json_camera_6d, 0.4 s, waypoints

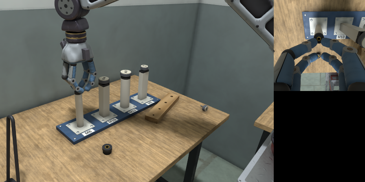R -183 -15 736, -2 90 44, 68 -30 66, 6, tips 18 -11 147, 18 11 146, -18 11 147, -18 -11 146. Base. Camera 1261, 6 -90 -44
{"arm": {"position": [-0.183, -0.015, 0.736], "rotation": [-0.729, -0.315, 0.608, 0.684, -0.304, 0.663], "gripper": 0.006, "thumb": [0.018, -0.011, 0.147], "index": [0.018, 0.011, 0.146], "middle": [-0.018, 0.011, 0.147], "ring": [-0.018, -0.011, 0.146]}, "base": [0.000, 0.000, 0.000]}

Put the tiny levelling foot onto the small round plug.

{"arm": {"position": [-0.121, -0.055, 0.741], "rotation": [-0.867, -0.380, 0.322, 0.459, -0.357, 0.813], "gripper": 0.036, "thumb": [0.018, -0.027, 0.147], "index": [0.018, 0.027, 0.146], "middle": [-0.018, 0.027, 0.147], "ring": [-0.018, -0.027, 0.146]}, "base": [0.000, 0.000, 0.000]}
